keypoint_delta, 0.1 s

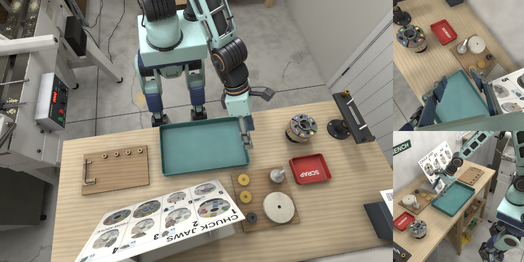R 158 638 272, 32 88 -36, -23 -30 -93, 70. Base. Camera 809, -2 91 41, 100 2 0

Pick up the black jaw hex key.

R439500497505497475482491485 B500500500
